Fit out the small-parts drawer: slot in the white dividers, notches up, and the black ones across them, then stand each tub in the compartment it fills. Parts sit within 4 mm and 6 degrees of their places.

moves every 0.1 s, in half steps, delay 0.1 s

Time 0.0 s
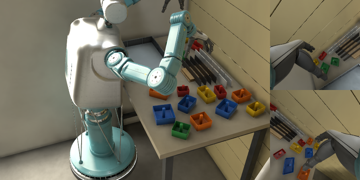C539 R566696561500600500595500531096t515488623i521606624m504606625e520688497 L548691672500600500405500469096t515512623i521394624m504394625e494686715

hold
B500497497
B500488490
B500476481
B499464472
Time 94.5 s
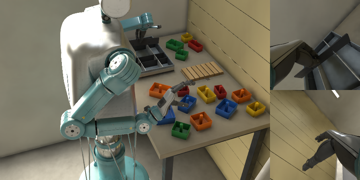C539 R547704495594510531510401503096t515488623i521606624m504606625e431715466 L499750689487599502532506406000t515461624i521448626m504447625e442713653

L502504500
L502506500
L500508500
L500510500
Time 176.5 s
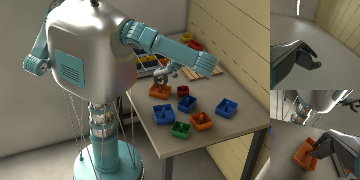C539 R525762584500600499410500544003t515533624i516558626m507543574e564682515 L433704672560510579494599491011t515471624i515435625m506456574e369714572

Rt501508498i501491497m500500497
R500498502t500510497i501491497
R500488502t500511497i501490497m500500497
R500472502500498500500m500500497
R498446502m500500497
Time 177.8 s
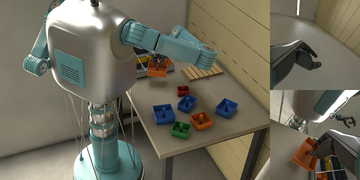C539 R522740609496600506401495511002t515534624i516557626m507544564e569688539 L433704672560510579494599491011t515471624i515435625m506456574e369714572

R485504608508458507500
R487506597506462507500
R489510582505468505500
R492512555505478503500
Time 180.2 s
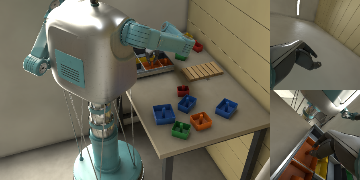C539 R516760640500600500404500470002t515534624i516557626m507545563e552699583 L433704672560510579494599491011t515471624i515435625m506456574e369714572

hold
hold
Rt501505499i501495499
R500498500t500499500i500499500
Ri500501500
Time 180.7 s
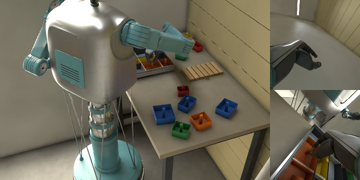C539 R516761640500600500404500470002t515534624i516558626m507545563e552699583 L433704672560510579494599491011t515471624i515435625m506456574e369714572

Rt500499500i500502500
Rt500499500i500502500
Rt500498500i499503500
Rt500495500i499506500m500500502
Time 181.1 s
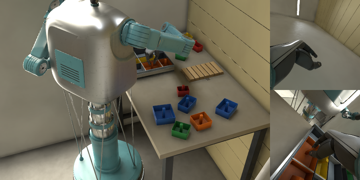C539 R516761640500600500404500470005t515532624i516560626m507545563e552699583 L433704672560510579494599491011t515471624i515435625m506456574e369714572

Rt500497500m500499507
R500490500m499500505
R502478498m499500502
R510458490500504500500i500500499m500500502
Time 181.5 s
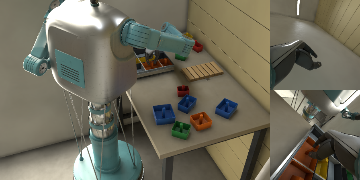C539 R516760640500600500404500470011t515529624i515565626m507544569e553699583 L433704672560510579494599491011t515471624i515435625m506456574e369714572

R523442476500508500500
R543446454500514500500m500500502e548472440
R562462435500520500500m500500502e553474415
R573480424498522500500m500500502e548480399
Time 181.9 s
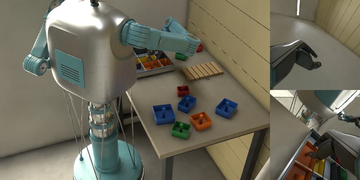C539 R521750635500600501403500476012t515528624i515565625m507544570e559695576 L433704672560510579494599491011t515471624i515435625m506456574e369714572

R577492420498524500500m500500502e536482396
R578498419500524500500m500500502e528480395
R577500420500524500500e520476397
R577500422500524500500m500500502
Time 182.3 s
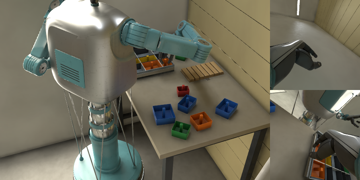C539 R537747618501600501400501494012t515528624i515566625m507544573e568690554 L433704672560510579494599491011t515471624i515435625m506456574e368714572

R577500422498524502500
R578502419498524500500
R578502419500524500500
R577500422500524500500
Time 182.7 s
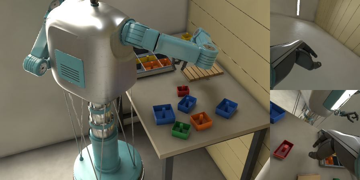C539 R554747601500600501401500512012t515528624i515566625m507543574e569684533 L433704672560510579494599491011t515471624i515435625m506456574e368714572

R577500422500524500500
R577500420498524500500
R578500419498524500500
R579500421500524500500
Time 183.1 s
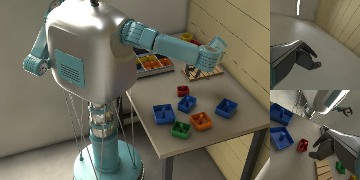C539 R570747583500600501404500529012t515528624i515566625m507544574e567677519 L433704672560510579494599491011t515471624i515435625m506456574e369714572

R577500422500526498500
R577500420500524498500
R577500420500524500500
R577506422500524500500
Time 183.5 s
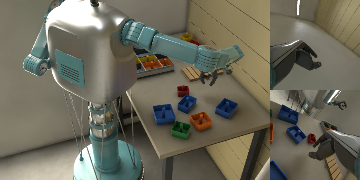C539 R587747566500600501411500546012t515528624i515566625m507544574e565672512 L433704672560510579494599491011t515471624i515435625m506456574e369714572

R577514424498524500500
R567526432498522498500
R553538445498518498500
R533536464e509526533
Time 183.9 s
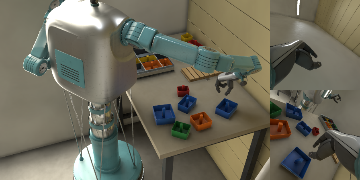C539 R603750550500600501421499561012t515528624i515566625m507544574e565675513 L433704672560510579494599491011t515471624i515435625m506456574e369714572

R515528484500504500500
R505516497500502498500
hold
hold
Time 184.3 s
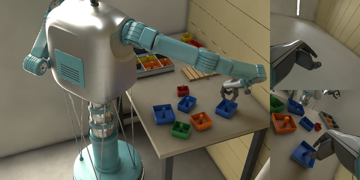C539 R607756545500600501424499565012t515528624i515566625m507544574e566679518 L433704672560511579494599491011t515471624i515435625m506456574e369714572

hold
R502510502
R503520503t500503500i500498500
R503526503t500505500i500496500
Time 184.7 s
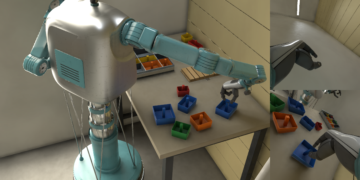C539 R607757545501600500424500565011t515528624i515566625m507544574e566680519 L433704672560510579494599491011t515471624i515435625m506456574e369714572

R502524500t500505500
R500518500t500505500i500496500
R500512500t500504500i500496500
Rt500505500i500496500
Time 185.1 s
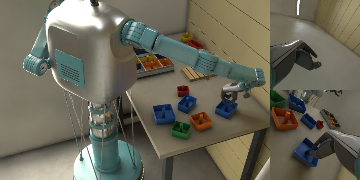C539 R608762545500600500424500565003t515534625i515561625m507544575e567684522 L433704672560510579494599491011t515471624i515435625m506456574e369714572

R500502500t500501500i500499500
R500502500t501505498i501495498m500500498
Rt501509497i501492497m500500497
R500500500t501510497i502491497m500500497
R500488500t501510497i502490497m500500497
R500472500m500500497
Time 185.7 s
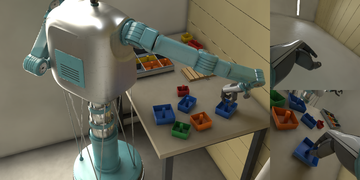C539 R608762545500600500424500565001t515536624i516560625m507544572e567684523 L433704672560510579494599491011t515471624i515435625m506456574e369714572

R498444502m500500497
R493420508500498502500i501491497m500500497
R477410524500494502500
R456418542502490502500m500500497
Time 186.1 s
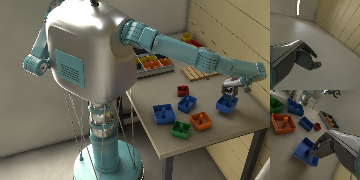C539 R607751546500600500424500565000t515536624i516559625m507544568e566677517 L433704672560510579494599491011t515471624i515435625m506456574e369714572

R440438560504486501500
R428460571505484503500m500500497
R423480578505482503500
R421494579505480503500
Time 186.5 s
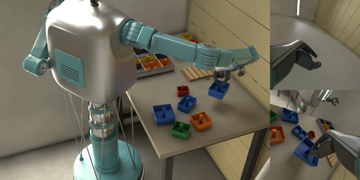C539 R595738558500600502418499557000t515536624i516559625m507544565e563668509 L433704672560510579494599491011t515471624i515435625m506456574e369714572

R419500579505480503500m500501498
R419500579505482503500
R420500581505482503500
R420500581505480503500
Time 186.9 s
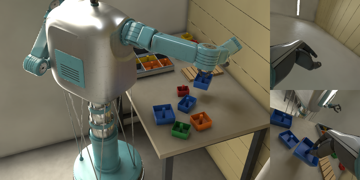C539 R578737575498600504411496545001t515536624i516559625m507545563e564670511 L433704672560510579494599491011t515471624i515435625m506456574e369714572

R421500579505480503500e516526544
R421500579505482503500e518524553
R421498579503482503500e515532558
R421500579503482503500e513538567
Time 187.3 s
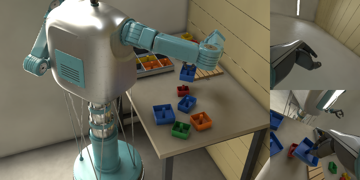C539 R561737592495600506405494532001t515536624i516559625m507545562e568675520 L433704672560510579494599491011t515471624i515435625m506456574e369714572

R421500579505480503500
R422500581505480503500
R421498579503482503500
R421498579503482503500
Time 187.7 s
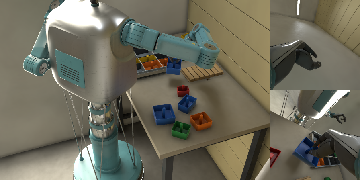C539 R544737610492599508402491517001t515536624i516559625m507545562e570684535 L433704672560510579494599491011t515471624i515435625m506456574e369714572

R421500579503482503500e489526597
R419500579505480503500e483520600
R419500579505482503500e475518602
R421500579503482503500e467518601
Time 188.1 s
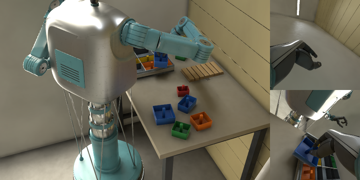C539 R527737627489599508401489503001t515536624i516559625m507545562e568689556 L433704672560510579494599491011t515471624i515435625m506456574e369714572

R421500579503482503500e459514603
R422498581503482503500e449510603
R422498581503482503500e440504601
R421500579503480503500e432498599
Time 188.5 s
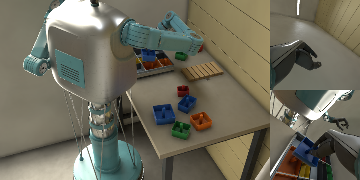C539 R510737644485599508402486490001t515536624i516559625m507545562e559693579 L433704672560510579494599491011t515471624i515435625m506456574e369714572

R419504579503480503500e421496595
R421506579503482503500e412492591
R430516571503484503500e407490580
R443524558503488503500e412486564
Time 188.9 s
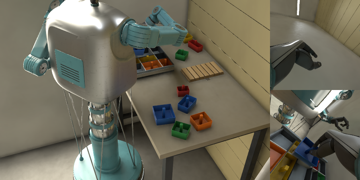C539 R493738661481598506405483475001t515536624i516559625m507545562e542692600 L433704672560510579494599491011t515471624i515435625m506456574e369714572

R465524534502492502500e437488540
R483520516e467492519
R497512505e491498506
R500504502e500500502
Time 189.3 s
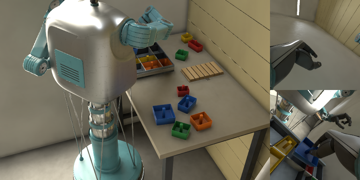C539 R484742669479598506407482468001t515536624i516559625m507545562e528689610 L433704672560510579494599491011t515471624i515435625m506456574e369714572

hold
hold
R500514500500502498500
R500528500499504496500e497500503
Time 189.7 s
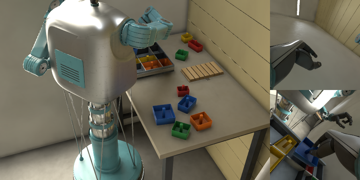C539 R484743670479598506407482469001t515536624i516559625m507545562e528689610 L433704672560510579494599491011t515471624i515435625m506456574e369714572

R500530500e495500503
R502522502
R505514497
R509506494
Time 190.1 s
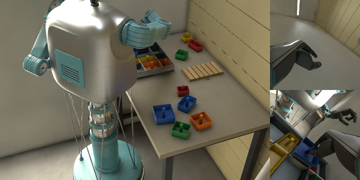C539 R485748670481598506406484470001t515536624i516559625m507545562e527690610 L433704672560510579494599491011t515471624i515435625m506456574e369714572

R505504497499500496500
R496508501498500490500
R486518503496500482500
R481528506493500477500
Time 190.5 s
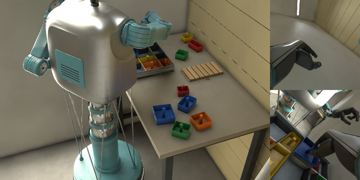C539 R485750669484599506405487470001t515536624i516559625m507545562e527690610 L433704672560510579494599491011t515471624i515435625m506456574e369714572

R481538506493500477500
R485544505496500480500
R490536502497500488500t502510497
R496524501
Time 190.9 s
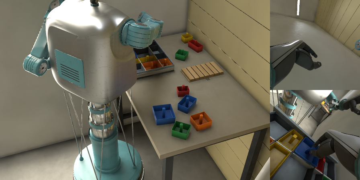C539 R482758670500600501404500471001t515536624i516559625m507545562e516690614 L433704672560510579494599491011t515471624i515435625m506456574e369714572

R500512500
hold
hold
hold
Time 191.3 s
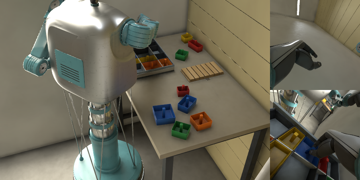C539 R482761670502600500404502471001t516536624i516559625m507545562e511691615 L433704672560510579494599491011t515471624i515435625m506456574e369714572

hold
Rt501505499i501495499
Rt500499500i500499500
R500498500i500501500
Rt500499500i500502500
Rt500499500i500502500
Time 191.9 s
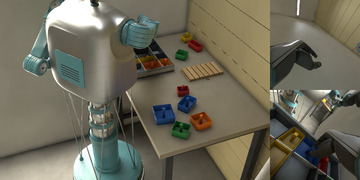C539 R482761670502600501404502471004t516534625i516560625m507545562e512691615 L433704672560510579494599491011t515471624i515435625m506456574e369714572

Rt500497500i500503500
Rt500494500i499504500m500499504
Ri499502500m500499506
R500492502m499500507
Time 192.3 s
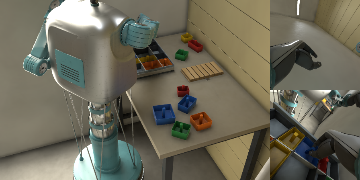C539 R482761670502600501404502471008t515531625i516564625m507545563e512691615 L433704672560510579494599491011t515471624i515435625m506456574e369714572

R500482500m499500506
R500460498498504502500i500501500m500500505
R498440492499512504500m500499504
R497448484500528510500m500500502
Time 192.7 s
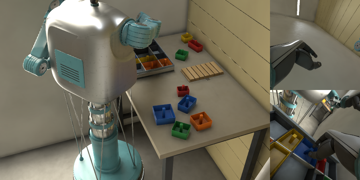C539 R482756670501600500404501472011t515528625i515565625m506544571e516689614 L433704672560510579494599491011t515471624i515435625m506456574e369714572

R496474472502546518500m500500501
R501494467501556522500i500499500m500500501e605532428
R505498466503560522500e595528422
R514500468504560520500
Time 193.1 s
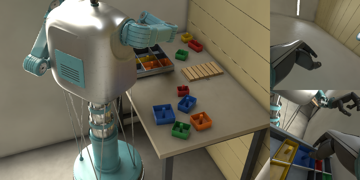C539 R481749665491600503400491501012t515528625i515566626m506543574e537692603 L433704672560510579494599492011t515471624i515435625m506456574e368714572

R520500469506560517500
R528502469507562515500
R536500469509562512500
R545500470511560512500
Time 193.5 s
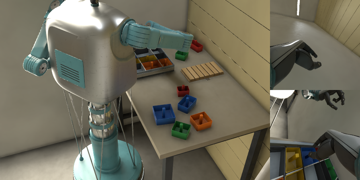C539 R485749659483598513413479544011t515528625i515565626m506543574e553696585 L433704672560510579494599491011t515471624i515435625m506456574e368714572

R548500469513560513500
R552500468515560513500
R559500469519560510500
R566502467522558507500
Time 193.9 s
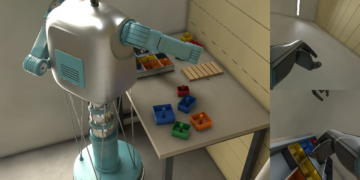C539 R495749653484594530442466574011t515528625i515565626m506543574e560702564 L433704672560510579494599491011t515471624i515435625m506456574e368714572

R570502464526558507500
R571502462528556506500
R573504457531554503500
R571504452533552503500
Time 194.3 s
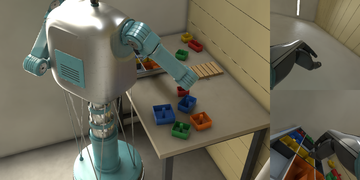C539 R510749646495586551478450583011t515528625i515565626m506543574e549718536 L433704672560510579494599491011t515471624i515435625m506456574e368714572

R568506446535550502500
R565504441539548500500
R566504428540546497500
R564496418538544496500
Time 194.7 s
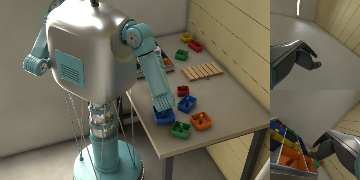C539 R525748636514570570507429570011t515528625i515565626m506543574e518728513 L433704672560510579494599491011t515471624i515435625m506456574e368714572

R553474417536540494500
R542452423533532493500
R532434430531526491500
R523422436528522490500
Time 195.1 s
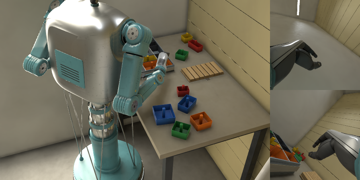C539 R536741619536549579519413545011t515528625i515565626m506543574e479727510 L433704672560510579494599491011t515471624i515435625m506456574e369714572

R517418439526520488500e449472493
R513416440524516489500e472472477
R509416441524514487500e481470469
R504420444522512487500e487470468
